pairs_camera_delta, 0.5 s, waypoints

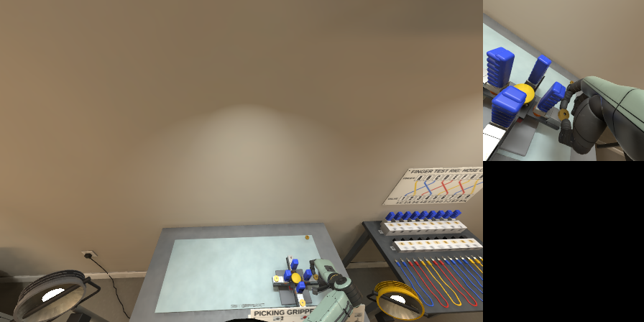R 365 568 847, 0 80 60, 9 -60 80, 5, tips 14 39 129, 31 72 131, 8 54 89, -13 49 79. Base. Camera 1071, 0 -80 -60

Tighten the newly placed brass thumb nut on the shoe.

position x=+0 y=+0 z=+0 grip=+3 thumb thumb_x=+8 thumb_y=-3 thumb_z=+0 index index_x=-8 index_y=+3 index_z=+0 middle middle_x=+0 middle_y=+0 middle_z=+0 ring ring_x=+0 ring_y=+0 ring_z=+0 | base forward=+0 left=+0 turn_left=+0.0
